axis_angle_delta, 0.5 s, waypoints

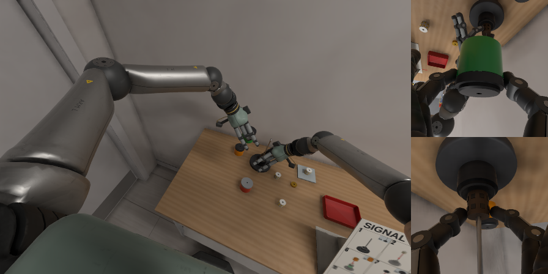R 703 -127 85, 23 53 -82, -92 39 -1, 28, tips 0 -24 145, 23 98 133, 0 21 147, -23 101 131. L 651 -8 284, 16 -55 -82, 96 27 1, 51, tips 0 36 145, 23 -78 145, 0 -33 146, -23 -77 145. Base. Camera 133 24 777, 64 21 -74, 31 -95 0

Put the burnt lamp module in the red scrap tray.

right position: 0.0 0.1 1.9; gripper: 0.6; thumb: 0.0 1.9 -0.7; index: 0.0 -0.2 0.1; middle: 0.0 -2.7 -1.1; ring: 0.0 -0.5 0.4
left position: 0.0 0.0 0.0; gripper: 3.6; thumb: 0.0 -2.0 -0.5; index: 0.0 0.0 0.0; middle: 0.0 3.1 -1.0; ring: 0.0 0.0 0.0
base: 0.0 0.0 0.0
